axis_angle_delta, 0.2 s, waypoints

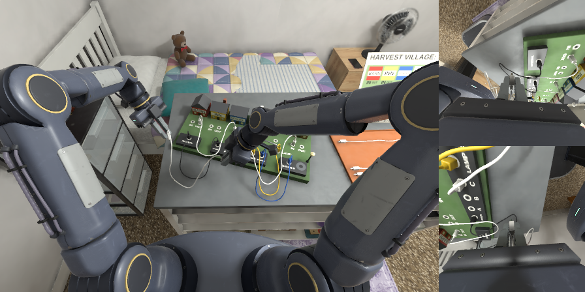R 389 -18 125, 3 45 -89, -100 9 1, 11. L 485 192 151, -25 -43 -87, 87 -50 0, 11. Base. Head 0 54. Camera 36 1 696, 58 0 -81, 0 -100 0

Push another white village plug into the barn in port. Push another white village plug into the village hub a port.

right position: 3.8 -0.3 -0.2; rotation: 0.76 -0.14 0.64 3.9; gripper: 0.0
left position: 5.3 -2.0 -0.2; rotation: -0.22 0.10 0.97 4.6; gripper: 0.0
base: 0.0 0.0 0.0
